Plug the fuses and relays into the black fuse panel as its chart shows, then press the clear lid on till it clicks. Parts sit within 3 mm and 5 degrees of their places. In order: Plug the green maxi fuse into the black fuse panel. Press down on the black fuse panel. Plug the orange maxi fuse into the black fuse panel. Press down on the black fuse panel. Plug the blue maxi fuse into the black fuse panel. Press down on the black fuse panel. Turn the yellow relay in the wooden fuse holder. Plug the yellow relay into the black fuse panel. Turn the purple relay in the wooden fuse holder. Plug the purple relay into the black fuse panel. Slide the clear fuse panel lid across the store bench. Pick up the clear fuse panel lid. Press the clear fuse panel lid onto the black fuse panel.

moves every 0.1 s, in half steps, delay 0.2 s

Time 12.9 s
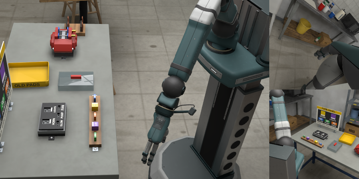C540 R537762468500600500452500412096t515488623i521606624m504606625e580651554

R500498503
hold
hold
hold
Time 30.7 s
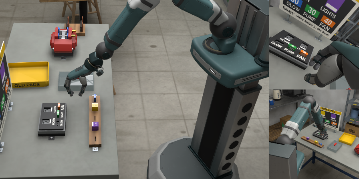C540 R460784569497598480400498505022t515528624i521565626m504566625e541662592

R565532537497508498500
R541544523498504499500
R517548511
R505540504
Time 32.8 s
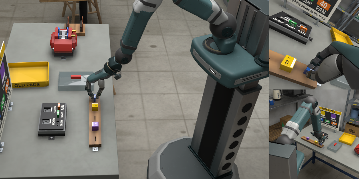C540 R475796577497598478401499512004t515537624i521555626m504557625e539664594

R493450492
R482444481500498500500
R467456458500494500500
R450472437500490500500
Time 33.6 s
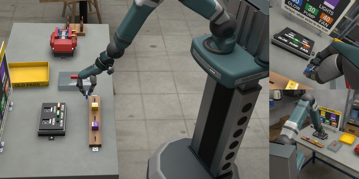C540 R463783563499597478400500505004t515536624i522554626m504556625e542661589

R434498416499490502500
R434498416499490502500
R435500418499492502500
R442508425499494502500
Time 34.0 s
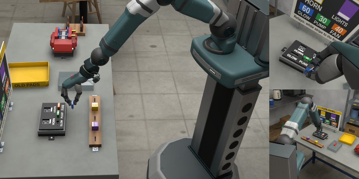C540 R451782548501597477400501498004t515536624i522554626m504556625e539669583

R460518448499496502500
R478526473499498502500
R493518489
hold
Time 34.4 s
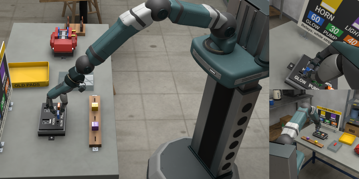C540 R439784533502597477400501493004t515536624i522554626m504556625e534684577

R500500500
hold
hold
hold
R502508501497502500500
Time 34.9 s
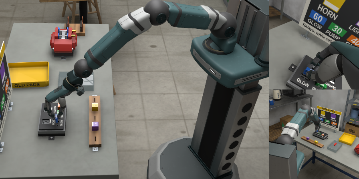C540 R439786532502597476400500493004t515536624i522554626m504556625e534685576

R503514502494504501500
R503520502496504499500
R502520501
R500520500
R500516500
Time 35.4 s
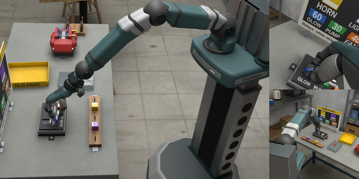C540 R439789532501597474400500496004t515536624i522554626m504556625e533687576

R500512500500500500500
R500508500
hold
hold
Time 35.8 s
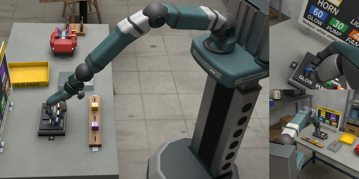C540 R439791532501597474400500496004t516536624i522554626m504556625e533688576

R503518500t503528487i497480490m501492496
R503532500502498501500t505539478i497472485m501487494
R503540500t505540477i497472484
R503544500501498498500i497472484m501487494
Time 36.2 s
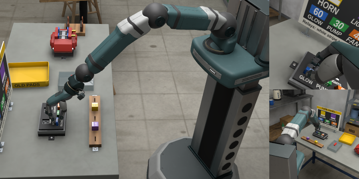C540 R439793532500597474400499495003t516537624i522554626m504555624e532689576

R504544501
R504542501
R503530502
R502516501
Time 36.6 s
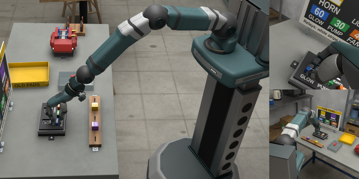C540 R439793532499597474400497494002t516537624i521554625m504555624e532690576

R502504501
R499494502
R499492502
hold
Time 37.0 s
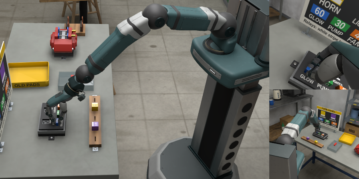C540 R439793532501597475400499494002t516537624i521554625m504555625e532689576

hold
Rt502522492i499485494m501493497
R500494500500500500500t501500500i500499500m500499500
R500478500503496500500t500498500i500502500m500502500
R503462502507490501500t500497499i500504499m500504499
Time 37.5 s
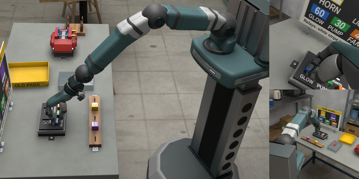C540 R439792532501597475400500494003t516536624i521554626m504555625e532689576

R518450519512488502500t500492499i500512499m500511499
R534456540513488500500t500483500i500520500m500518500
R551476561511494499500m500516501
R563496578508500499500
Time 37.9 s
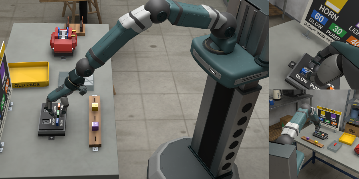C540 R441785535501598481401499488017t516530624i521562625m504563624e534683577

R571508587506504499500t499496500
R571508587506504499500
R571510587507504498500
R566514584507504498500
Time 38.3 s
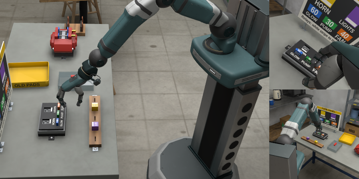C540 R456784553501599486401500488043t515518624i521575625m504576625e540666585

R555528569504506498500
R540542552
R522552530
R508552512501500498500
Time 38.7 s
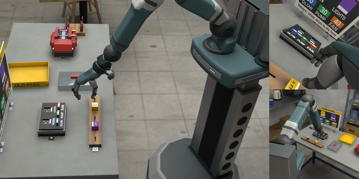C540 R468789567501599489400500491043t515517624i521576625m504576625e541662590

R509536495501498498500
R517518483500496500500
R523506478500494500500
R523502478500494500500
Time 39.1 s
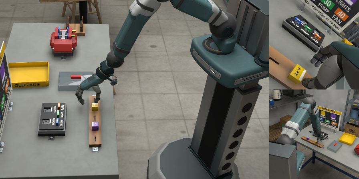C540 R471797567502599490400501490043t515517624i521576625m504576625e538667589

R516500474500494500500
R508500471500494500500t501501501
R501500470500494500500
R497500472
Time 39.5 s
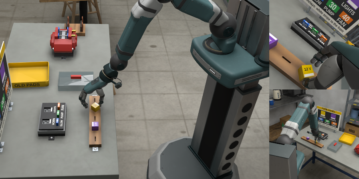C540 R474797563502599490401501487044t514517624i521576625m504576625e539666587

R503498487497502500500
R510496503494508501500
R511494512492512501500
R506494512490514502500
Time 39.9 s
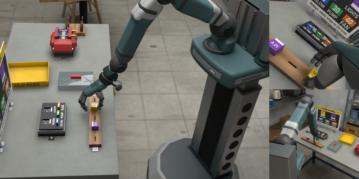C540 R475796559502599488401501487043t515518625i521576625m504576625e540666585

R503496512490514502500
R501498511492514501500
R501498508494508501500
hold
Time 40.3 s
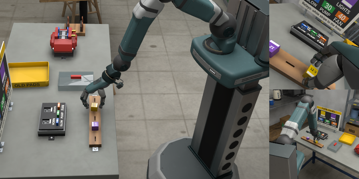C540 R475795561499598481400499496043t515518625i521576625m504576625e540665586

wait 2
Rt500506500i500495500m500495500
hold
Rt500506499i500495500m500495500
Rt500506499i500495500m500495500
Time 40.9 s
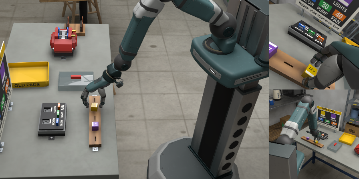C540 R475795562499598480400498498041t515519625i521575625m504575625e540665587

Rt500505500i500495500m500495500
Ri500495500m500495500
Rt500498500i500495500m500495500
Ri500500499m500495500
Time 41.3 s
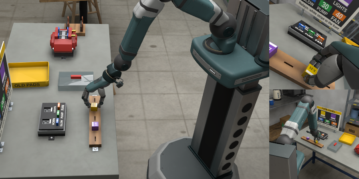C540 R475795562499598480400499498027t515526624i521568625m504568625e540665587

Rt500506498i500497499m500499499
Rt501517496i500493498m500498499
Rt502525493i499487497m500496498
Rt502525492i499484495m500493497
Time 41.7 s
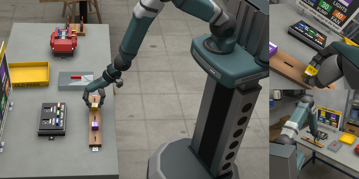C540 R475795562499598480400498498026t515524624i521566625m504564625e540665587

R500492500m501492497
R500476500t502523493
R494456498
R486444492m500492497
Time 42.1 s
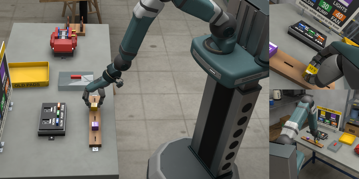C540 R475794562499598480400499498022t515528624i521565625m504565625e541663587

R467448481500498500500
R442464467500496500500
R422480453503494500500
R412490447503492500500
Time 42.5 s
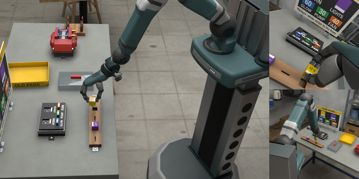C540 R471784559499598480400498497022t515528624i521565625m504565625e544660587

R407494446502494501500
R407498446502494501500
R406498445502494501500
R407498446502494501500
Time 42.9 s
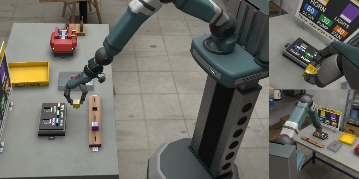C540 R453782549501598482400499492022t515528624i521565625m504565625e538670583

R410500449
R413506451500496503500
R433516462500496503500
R462528477
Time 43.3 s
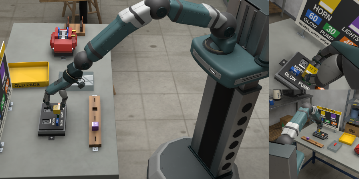C540 R436782539502599483401500488022t515528624i521565625m504565625e533683579

R485526490
hold
hold
hold
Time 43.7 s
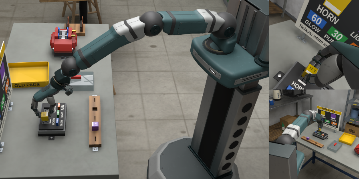C540 R427787533501599483401499486022t515528624i521565625m504565625e530699577

R502506501499500504500
R503512502498500506500
R503516502
R502518501
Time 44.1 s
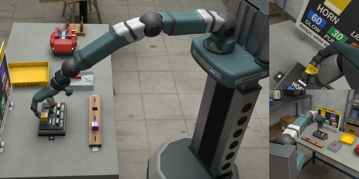C540 R427787533499599483401497486022t515528624i521565625m504565625e530698577

R500520500499500502500
R500516500
hold
R500510500
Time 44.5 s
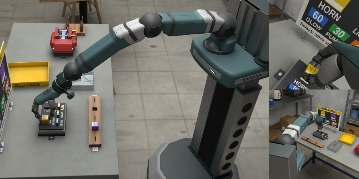C540 R427790534498598482401495487022t515528624i521565625m504565625e530700577

hold
hold
R502518501t505534487i499477491m500489496
R502526501t506540481i499472488m500486494
R502538501t506541480i499472487
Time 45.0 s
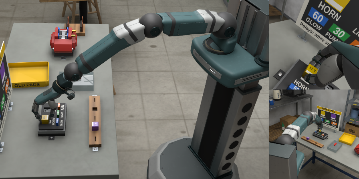C540 R427791534497598482401494487022t515528624i521565625m504565625e530700577

R504546501t505541480i499471487
R504552501t504542480i499473488
R504552501
R504552501
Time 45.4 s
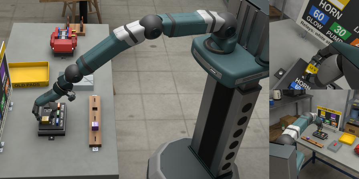C540 R427793534496598481401493487021t516528624i521564625m503564624e529702577

R503550502
R502536504
R502520504
R499506504
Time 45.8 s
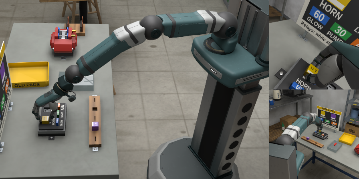C540 R427793533496598481401493486021t514529624i517565624m503564624e529703577

R499494504
R499492504
hold
hold
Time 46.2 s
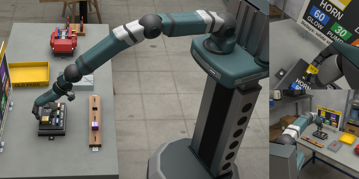C540 R427792533498598482401495486021t514528624i516565625m502564625e530701577

R498496503t503523493i502485496m501493498
Rt500499500i500499500m500499500
R499478504501498498500t500498500i500502500m500502500
R503460502505496497500t500497500i499504500m500504500
R528450500507492495500t500490499i500511499m500511499
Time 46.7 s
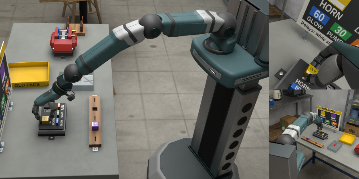C540 R427792533498598482401495486024t514526624i517566625m502565626e529701577

R561460495508490496500t501491500i502508500m501509500
R589480492507488498500t501494500i503505500
R604500491505488497500i503501500
R611510489505488497500t501500500i502501500m501501500
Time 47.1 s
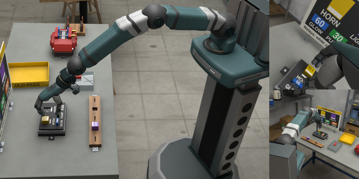C540 R438783533501599487402498479042t514517624i518575625m503575625e534684576

R611516489504488498500
R596528489502490497500i501500501
R573542492502492497500
R541554494
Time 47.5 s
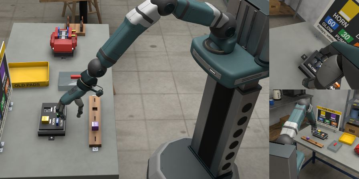C540 R459786531503599489404499472043t515517624i520576625m504576625e540672574

R517554498
R511538509
R516520518
R522508523500502500500
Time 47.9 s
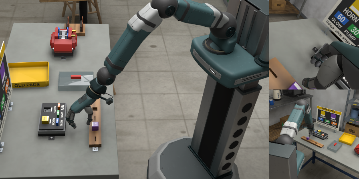C540 R465796531504599490405501470043t515517624i521575626m504576625e539675573

R524502522
R526500516
R528500510
R530500498500498500500
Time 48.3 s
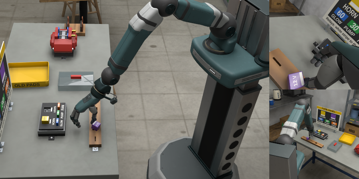C540 R469797535504599490404501471043t515518624i521575626m504576625e540673574

R529500490501496498500
R523500480500494500500
R520500475500494500500
R513500472500494500500
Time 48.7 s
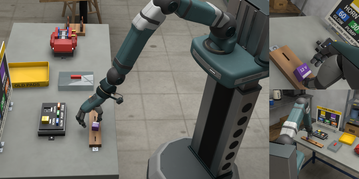C540 R476797534504599490405501468043t515518624i521575626m504576625e542670573

R507500472
R507498488
R509496505497502500500
R507492513495506503500
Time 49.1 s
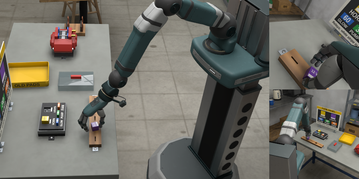C540 R478797529504599490406501465043t515517624i521575626m504576625e543671570

R502494514495508503500
R498496509
hold
R500500500500500500500
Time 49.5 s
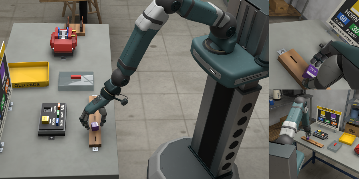C540 R478796532502599487405498469043t515517624i521575626m504576625e543669572

hold
R500500500t500505500i500494500m500495500
hold
Ri500494500m500495500
Rt500504500i500494500m500495500
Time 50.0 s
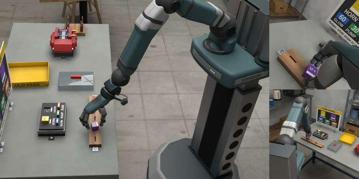C540 R478796532502599487405498469036t515520624i521571626m504572625e543669572

Ri500494500m500495500
Rt500504500i500494500m500495500
Rt500504500i500493499m500495500
Rt500499500i500499499m500495500
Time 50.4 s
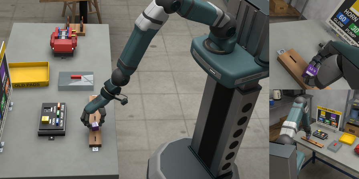C540 R478796532502599487405498469027t515524624i521565626m504567625e543669572

Rm500495500
Rt501507499i500495499m500500499
Rt501518496i500489497m500498498
Rt502525493i500485495m500496497
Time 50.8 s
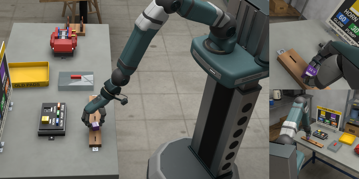C540 R478796532502599487405498469025t515522624i521563625m504563625e543669572

R500498500t502525492i499484494m500493497
R500482500
R499464502t503523493i499483494
R489450504500502500500
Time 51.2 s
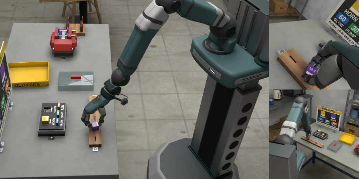C540 R478794532502599487405498469022t515526624i521562625m504564625e544668572

R477446510500504500500
R449456518500508500500
R425470527500510500500
R408486534500512500500
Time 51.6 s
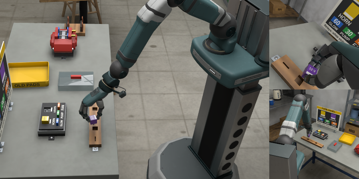C540 R473784533502599487404498472022t515525624i522562625m504564625e546663575

R400494538500514500500
R398496541500514500500
R398496541499512502500
R398496541499512502500
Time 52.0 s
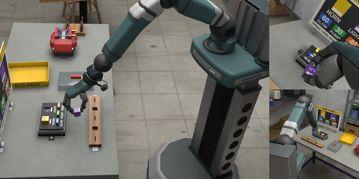C540 R454782541501599487402499481022t515525624i522562625m504564625e539670579

R398498541499512502500
R405504539499510502500
R417510533500508503500
R443520523
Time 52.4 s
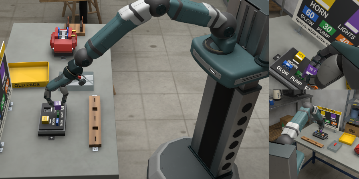C540 R433782548500599486401499489022t515525624i522562625m504564625e532683583

R472528513500502500500
R491522505500502500500
R498508503
hold
